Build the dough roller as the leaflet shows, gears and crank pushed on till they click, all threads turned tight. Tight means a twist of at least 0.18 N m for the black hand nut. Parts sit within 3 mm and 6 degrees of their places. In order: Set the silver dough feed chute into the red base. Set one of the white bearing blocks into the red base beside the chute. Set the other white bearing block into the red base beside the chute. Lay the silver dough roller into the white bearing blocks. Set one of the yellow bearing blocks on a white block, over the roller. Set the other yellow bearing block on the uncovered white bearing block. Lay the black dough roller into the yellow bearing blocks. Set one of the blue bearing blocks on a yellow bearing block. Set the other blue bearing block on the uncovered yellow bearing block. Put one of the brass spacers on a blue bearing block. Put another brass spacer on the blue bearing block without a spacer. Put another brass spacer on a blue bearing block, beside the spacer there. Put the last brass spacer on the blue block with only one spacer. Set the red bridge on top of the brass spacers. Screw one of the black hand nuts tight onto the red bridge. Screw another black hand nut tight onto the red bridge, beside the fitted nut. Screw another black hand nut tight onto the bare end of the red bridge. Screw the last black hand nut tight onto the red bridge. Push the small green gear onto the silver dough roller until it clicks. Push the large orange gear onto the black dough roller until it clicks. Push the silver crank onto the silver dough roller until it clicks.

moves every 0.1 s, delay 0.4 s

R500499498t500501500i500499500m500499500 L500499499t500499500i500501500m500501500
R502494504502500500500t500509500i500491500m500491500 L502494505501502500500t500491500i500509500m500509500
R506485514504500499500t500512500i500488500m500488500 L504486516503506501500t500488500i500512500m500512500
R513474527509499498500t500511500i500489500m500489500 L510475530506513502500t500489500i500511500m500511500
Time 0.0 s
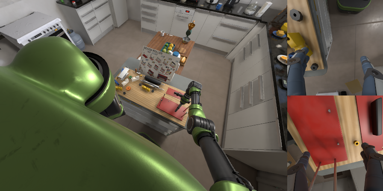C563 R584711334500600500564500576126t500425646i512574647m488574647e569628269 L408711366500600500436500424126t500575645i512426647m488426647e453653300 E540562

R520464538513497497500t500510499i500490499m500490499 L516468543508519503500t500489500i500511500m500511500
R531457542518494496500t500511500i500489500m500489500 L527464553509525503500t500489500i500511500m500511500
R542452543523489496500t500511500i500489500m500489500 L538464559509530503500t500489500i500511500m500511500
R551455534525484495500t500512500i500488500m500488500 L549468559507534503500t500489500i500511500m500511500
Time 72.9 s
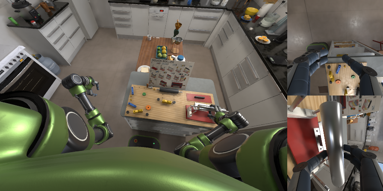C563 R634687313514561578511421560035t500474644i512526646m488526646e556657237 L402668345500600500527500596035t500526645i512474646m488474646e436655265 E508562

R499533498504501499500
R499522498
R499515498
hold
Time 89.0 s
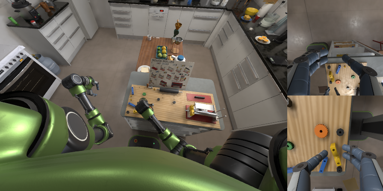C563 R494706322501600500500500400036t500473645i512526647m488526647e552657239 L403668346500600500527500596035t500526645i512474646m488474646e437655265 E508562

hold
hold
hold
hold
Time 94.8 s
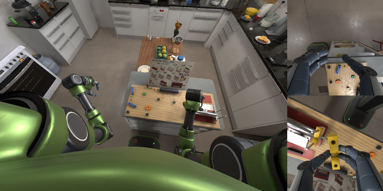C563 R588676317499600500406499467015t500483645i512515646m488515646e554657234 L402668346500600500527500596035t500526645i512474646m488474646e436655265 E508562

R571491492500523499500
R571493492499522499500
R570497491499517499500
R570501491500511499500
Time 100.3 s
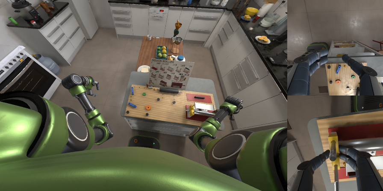C563 R662704309498600500402498517015t500483645i512515646m488515646e580651257 L402668345500600500527500596035t500526645i512474646m488474646e436655265 E508562

R500499499t500498500i500503500m500503500
R499492499t500497500i500504500m500504500
R498483499501501500500t500492500i500510500m500510500
R492470500505505502500t500486500i500515500m500515500
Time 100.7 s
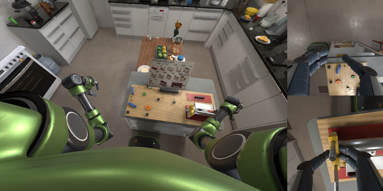C563 R662704309498600500402498517016t500482645i512515646m488515646e580651257 L402668345500600500527500596035t500526645i512474646m488474646e436655265 E508562

R485461502509510505500t500489500
R473456508513515508500
R463457515516517510500t500498501
R454466523516519511500
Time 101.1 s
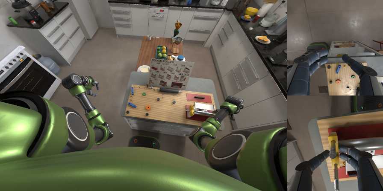C563 R662702309498600500402498518025t500478645i512520646m488520646e579651257 L402667345500600500527500596035t500526645i512474646m488474646e436655265 E508562

R449475528514520511500
R446485532512520512500
R445492534511519511500
R446498536509519511500
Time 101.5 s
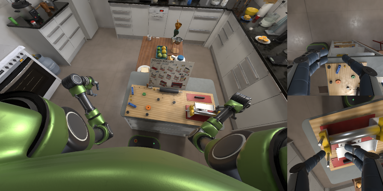C563 R655689312492599514406488531048t500467645i512532646m488532646e578652256 L402667345500600500527500596035t500526645i512474646m488474646e436655265 E508562

R446503536508520510500
R447507537506520511500
R447510536505520510500
R448513537503520510500
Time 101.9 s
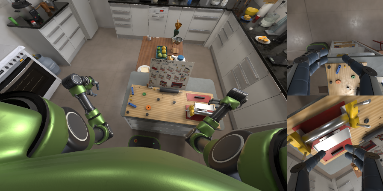C563 R637682323485594532418470548049t500467646i512532646m488532646e573653255 L402668345500600500527500596035t500526645i512474646m488474646e436655265 E508562

R448515537502521509500
R449517538502521508500
R450518538501521507500
R451519538500521507500
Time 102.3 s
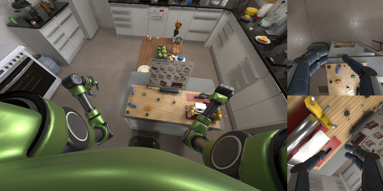C563 R619684336483589543435457563049t500467646i512532646m488532646e569653256 L402668345500600500527500596035t500526645i512474646m488474646e436655265 E508562

R452520538499521506500
R453522539497522506500
R453524539495522505500
R454525540492522505500
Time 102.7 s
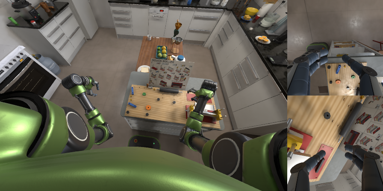C563 R601690349487586549457451576049t500467646i512532646m488532646e565653259 L402668345500600500527500596035t500526645i512474646m488474646e436655265 E508562

R455526540490522503500
R458526539489521502500
R463527536490520501500
R474525525493515501500
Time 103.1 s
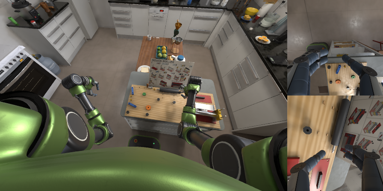C563 R585697363494587548481451585049t500467646i512532646m488532646e563651268 L402668345500600500527500596035t500526645i512474646m488474646e436655265 E508562

R484522514496510501500
R494514504
hold
hold
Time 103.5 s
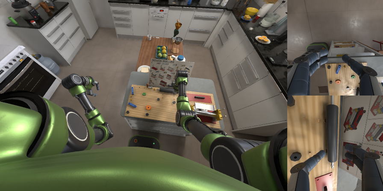C563 R570707376502593538505462592049t500467646i512532646m488532646e560642286 L402668345500600500527500596035t500526645i512474646m488474646e436655264 E508562

hold
hold
R500500499
hold
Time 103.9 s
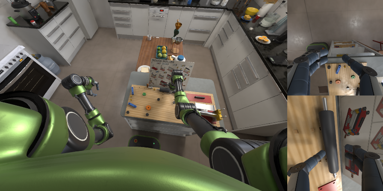C563 R566713380505594534513466593049t500467646i512532646m488532646e559637293 L402668345500600500527500596035t500526645i512474646m488474646e436655264 E508562

hold
hold
hold
hold
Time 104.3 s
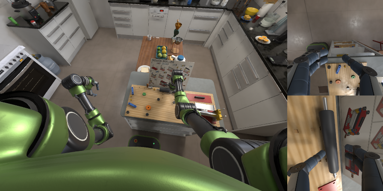C563 R566713380505594534513466593049t500467646i512532646m488532646e559637293 L402668345500600500527500596035t500526645i512474646m488474646e436655264 E508562

hold
R500510498
R500520498500500499500
R500528498
R500526498
R500518498
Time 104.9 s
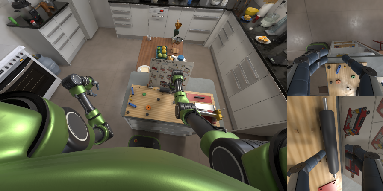C563 R566713380505594534513466593049t500467646i512532646m488532646e559637293 L402668345500600500527500596035t500526645i512474646m488474646e436655264 E508562

hold
hold
hold
Rt500505500i500496500m500496500
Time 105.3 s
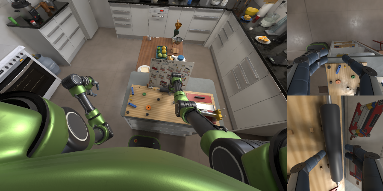C563 R566722380505594534513466593049t500467646i512532646m488532646e559635295 L402668345500600500527500596035t500526645i512474646m488474646e436655264 E508562

R500500499t500506500i500495500m500495500
Rt500506500i500495500
Rt500506499i500495500m500495500
Rt500502499i500499500m500499500
Rt500514495i500490497m500490497
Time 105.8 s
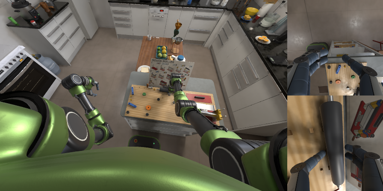C563 R566723380505594534513466593047t500467646i512532646m488532646e559635296 L402668345500600500527500596035t500526645i512474646m488474646e436655264 E508562

Rt500527489i500479494m500479494
R501498499t500536482i500472489m500472489
R501488499i500472490m500472490
R501479498500502500500t500533484i500471490m500471490
R500477496499509501500i500471489
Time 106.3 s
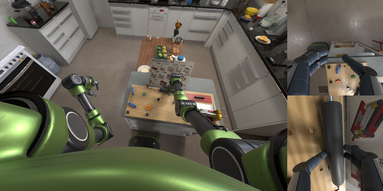C563 R566723380505594534513466593038t500473645i512528646m488528646e559634296 L402668345500600500527500596035t500526645i512474646m488474646e436655264 E508562

R500482493498516501500
R501486492498521501500
R503488491498523501500
R504488490498524501500
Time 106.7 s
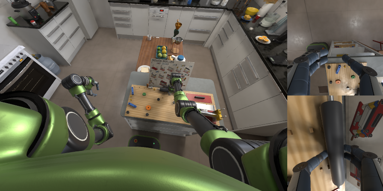C563 R566721380506594534513466593035t500475644i512527646m488527646e559635295 L402668345500600500527500596035t500526645i512474646m488474646e436655264 E508562

R506487489498524502500
R507485488498524502500
R509485487498524502500
R510484486498524501500
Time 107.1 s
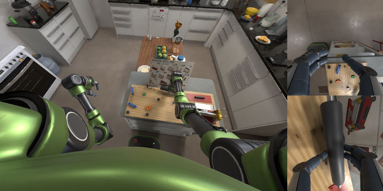C563 R567716378511595530533468589035t500475644i512527646m488527646e559637293 L402668345500600500527500596035t500526645i512474646m488474646e436655264 E508562

R511483485498524501500
R513482483498524502500
R514481483499524503500
R515480482499524503500
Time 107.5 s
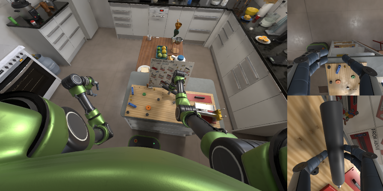C563 R569712374517596523558471576035t500475644i512527646m488527646e560640289 L402668345500600500527500596035t500526645i512474646m488474646e436655264 E508562

R516480481499524502500
R517480481499524502500
R517480480500524502500
R518480480500524502500
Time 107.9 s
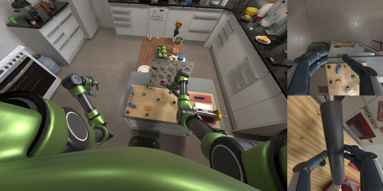C563 R573706369521597515578474557035t500475644i512527646m488527646e562642285 L402668345500600500527500596035t500526645i512474646m488474646e436655264 E508562

R519480479501524502500
R520479479501524503500
R521479478501524503500
R522479478500524503500
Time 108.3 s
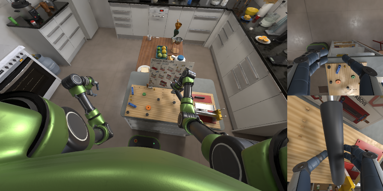C563 R579700363521597508592477533035t500475644i512527646m488527646e564645279 L402668345500600500527500596035t500526645i512474646m488474646e436655264 E508562

R522480477499524503500
R523480477499524503500t500532486m500471489
R523480476499524503500
R524480477500524503500
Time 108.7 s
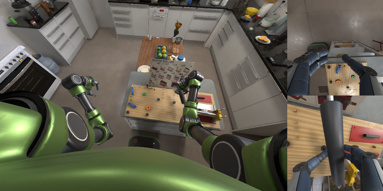C563 R585694356520598503598480505035t500475644i512527646m488527646e566648273 L402668345500600500527500596035t500526645i512474646m488474646e436655264 E508562

R524481477500524503500
R524483477501524502500
R524484477501524502500
R524485476501524502500
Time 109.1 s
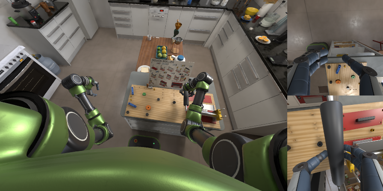C563 R593687348516599497596484478035t500475644i512527646m488527646e568650268 L402668345500600500527500596035t500526645i512474646m488474646e436655264 E508562

R524485476501524502500
R524486477502524501500
R524487478502524501500
R524490478502524501500
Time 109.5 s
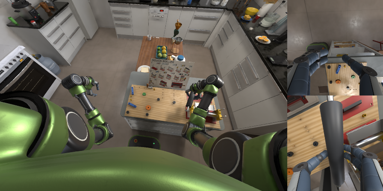C563 R601682341512599494586487451035t500475644i512527646m488527646e570651264 L402668345500600500527500596035t500526645i512474646m488474646e436655264 E508562

R524491478502524502500
R523493479502524502500
R523494479502523501500
R522496480502523500500
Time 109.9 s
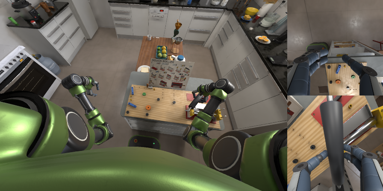C563 R609678333507599493569490428035t500475644i512527646m488527646e571652259 L402668345500600500527500596035t500526645i512474646m488474646e436655264 E508562

R522497480502524500500
R521499481502524500500
R521501482503524500500
R520504483503524500500
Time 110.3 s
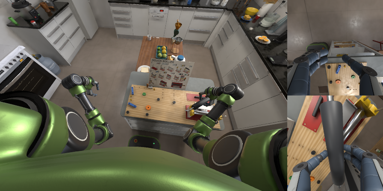C563 R617675326503600494546493411035t500475644i512527646m488527646e571653255 L402668345500600500527500596035t500526645i512474646m488474646e436655265 E508562

R520506483503524500500
R519508484502523500500
R517509486502522500500
R512512490502516500500m500470488
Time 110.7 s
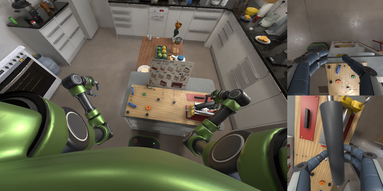C563 R625676320501600496519496402035t500475644i512527646m488527646e570654251 L402668345500600500527500596035t500526645i512474646m488474646e436655265 E508562

R507514494501510500500
R502511497
R501505498500502499500
hold
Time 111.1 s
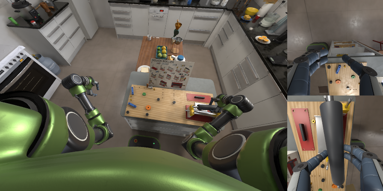C563 R632679315500600499492499400035t500475644i512527646m488527646e568655248 L402667345500600500527500596035t500526645i512474646m488474646e436655265 E508562

hold
hold
hold
hold
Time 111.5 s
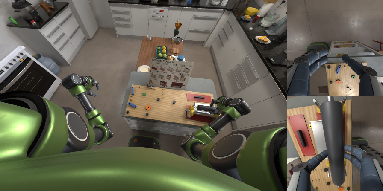C563 R634683314500600500483500402035t500475644i512527646m488527646e567655246 L402667345500600500527500596035t500526645i512474646m488474646e436655265 E508562

hold
R501503500500500502500
R502509501500500503500
R503519501500500503500
R502526500
R500530499
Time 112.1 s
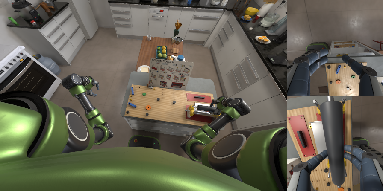C563 R634683314500600500482500402035t500475644i512527646m488527646e566655246 L402667345500600500527500596035t500526645i512474646m488474646e436655265 E508562

R499529498t500531487i500471488
R499524499
R499518499
R499513499
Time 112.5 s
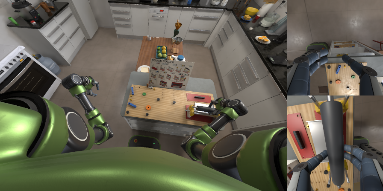C563 R635690314497600500482499402035t500475644i512527646m488527646e567655246 L402668345500600500527500596035t500526645i512474646m488474646e436655265 E508562

R499509499
hold
R500501499
hold
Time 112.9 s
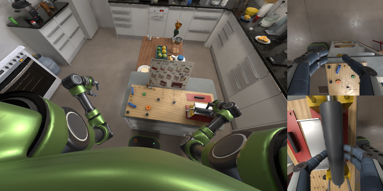C563 R635699314497600500482499402035t500475644i512527646m488527646e566656245 L402667345500600500527500596035t500526645i512474646m488474646e436655265 E508562

hold
Rt500525491i500478493m500477492
Rt500509498i500492498m500492498
Rt500499500i500501500m500501500
R499497499t500498500i500502500m500502500
R498491499500499500500t500497500i500503500m500503500
R495483500500498500500t500497500i500504500m500504500
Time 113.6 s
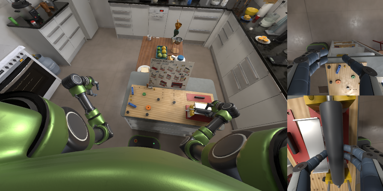C563 R635701314497600500482499402035t500474644i512527646m488527646e565656245 L402668345500600500527500596035t500526645i512474646m488474646e436655265 E508562

R483474502500494500500t500488500i500512500m500512500
R469469505500490500500t500480500i500519500m500519500
R453467508500486500500t500474500i500525500m500525500
R443469510500484500500t500478500i500521500m500521500
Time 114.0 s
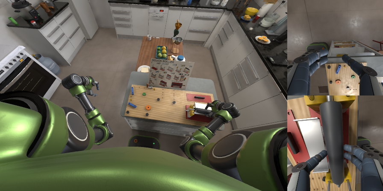C563 R635700314497600500482499402041t500471645i512529646m488529646e565656245 L402668345500600500527500596035t500526645i512474646m488474646e436655265 E508562

R437473511500483500500
R435477511501483500500
R434482511501484501500
R433487511500485501500
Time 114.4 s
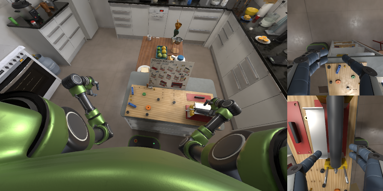C563 R626691316498600500492499400078t500452645i512547647m488547647e563656244 L402668345500600500527500596035t500526645i512474646m488474646e436655265 E508562

R432491511500485501500
R431494510500485500500
R431497510501485500500
R431499510500486501500
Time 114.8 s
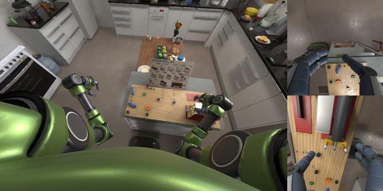C563 R605683320499600500512500401104t500439645i512560646m488560647e557657240 L402668345500600500527500596035t500526645i512474646m488474646e436655265 E508562

R432502510500486501500
R432504510500486501500
R432506510501486501500
R432508510501486501500
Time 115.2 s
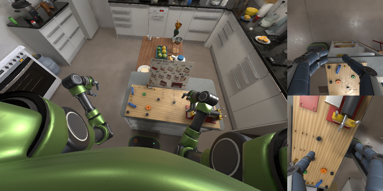C563 R581680324500600499529499404104t500439645i512560646m488560647e554657235 L402668345500600500527500596035t500526645i512474646m488474646e436655265 E508562

R432509510501487501500
R432511510500487501500
R432512510500487501500
R432514510501486501500
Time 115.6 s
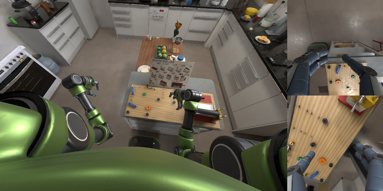C563 R558681328500600499545499411104t500439645i512560646m488560647e554657234 L402668346500600500527500596035t500526645i512474646m488474646e436655265 E508562

R433516509501486501500
R434517509501485501500
R434519509500485501500
R434520509501484500500
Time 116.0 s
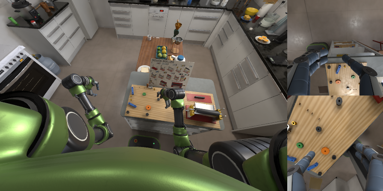C563 R534685332500600499558499419104t500439645i512560646m488560647e554657237 L402668346500600500527500596035t500526645i512474646m488474646e436655265 E508562

R435522509501484500500
R436524508501484501500
R437527508500484501500
R438529507500485501500
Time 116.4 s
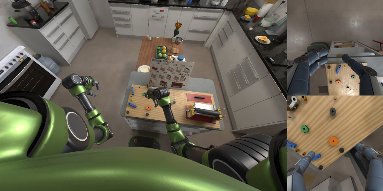C563 R512690335500600499572499430104t500439645i512560646m488560647e552656244 L402668345500600500527500596035t500526645i512474646m488474646e436655265 E508562

R442533506501489501500
R449535504
R464533502
R480528501
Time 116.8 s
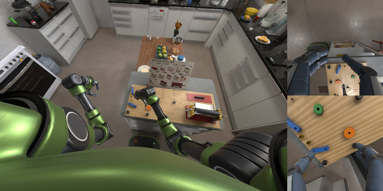C563 R489699338501600500584499445104t500439645i512560646m488560647e545655253 L403668345500600500527500596035t500526645i512474646m488474646e437655265 E508562

R493518500
hold
hold
hold
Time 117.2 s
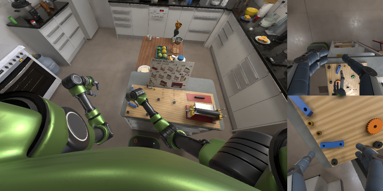C563 R471710340501600500589499454104t500439645i512560646m488560647e537652261 L403668345500600500527500596035t500526645i512474646m488474646e437655265 E508562

hold
hold
hold
hold
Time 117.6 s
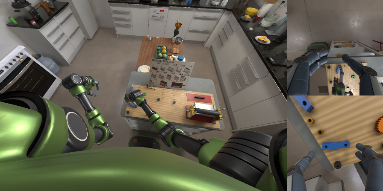C563 R469715340500600500588500453104t500439645i512560646m488560647e535651262 L403668345500600500527500596035t500526645i512474646m488474646e437655265 E508562

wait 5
R503510499499500500500
R504521500
R504529500
R502527500
R501518499
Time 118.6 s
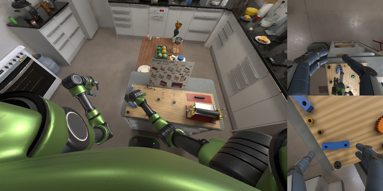C563 R469715340500600500588500453104t500439645i512560646m488560647e536651262 L403668345500600500527500596035t500526645i512474646m488474646e437655265 E508562

hold
hold
hold
Rt500505500i500495500m500496500
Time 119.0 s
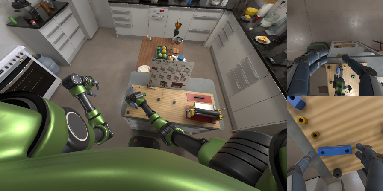C563 R470724340500600499588499453104t500439645i512560646m488560647e535651263 L403668345500600500527500596035t500526645i512474646m488474646e437655265 E508562

R501500499t500506500i500494500m500495500
Rt500506500i500494500m500495500
Rt500506500i500494500m500495500
Rt500506500i500494500m500495500
Rt500506500i500494500m500495500
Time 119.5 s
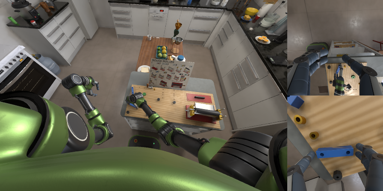C563 R470725340500600499588500453102t500440645i512559646m488559647e535650264 L403668345500600500527500596035t500526645i512474646m488474646e437655265 E508562

Rt500501500i500499500m500495500
Rt500503500i500497500m500498500
Rt500508501i500494501m500495501
R501497499t500513501i500490501m500492501
